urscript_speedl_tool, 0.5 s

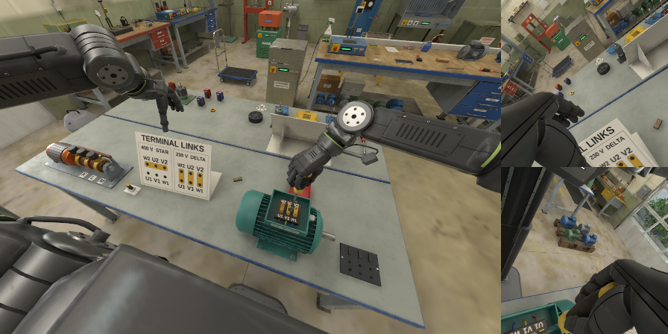R 144 388 264, -1 100 -3, -93 -1 -36, 19, tips 16 23 104, 17 52 105, 4 57 106, -11 47 101, -23 50 92. L -220 273 412, 0 100 0, -12 0 -99, 81, tips 13 10 103, 18 -89 104, 3 -90 105, -11 -90 102, -24 -88 86. Base. Camera 801, 0 77 64, 100 0 0

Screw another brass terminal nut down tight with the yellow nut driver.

speedl(in_tool([-0.004, 0.003, 0.033, -0.01, -0.01, 0.56]), a=5) # right
rq_move(243) # right
set_thumb([0.000, 0.000, 0.000]) # right
set_index([0.000, 0.000, 0.000]) # right
set_middle([0.000, 0.000, 0.000]) # right
set_ring([0.000, 0.000, 0.000]) # right
set_little([0.000, 0.000, 0.000]) # right
speedl(in_tool([-0.001, -0.001, 0.000, 0.00, 0.00, 0.00]), a=5) # left
rq_move(0) # left
set_thumb([0.000, 0.000, 0.000]) # left
set_index([0.000, 0.000, 0.000]) # left
set_middle([0.000, 0.000, 0.000]) # left
set_ring([0.000, 0.000, 0.000]) # left
set_little([0.000, 0.000, 0.000]) # left
set_base([0.000, 0.000, 0.000])
